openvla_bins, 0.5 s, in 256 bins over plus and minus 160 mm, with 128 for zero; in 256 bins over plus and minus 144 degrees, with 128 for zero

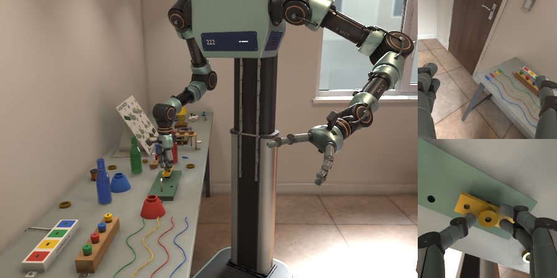R -179 115 1402, 0 95 32, -47 -28 84, 31, tips 0 -24 146, 12 24 147, -12 24 147. L 209 50 794, -79 45 -43, -62 -50 61, 126, tips 0 75 145, 12 -74 147, -12 -74 147. Base. Camera 577, -2 -96 -28

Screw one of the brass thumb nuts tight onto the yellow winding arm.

129 127 129 127 76 112 64 128 128 128 128 128 127 128 127 128 128 128 128 128 128 128 255 128 128 128 128 128 128 128 128 128 128 128 128
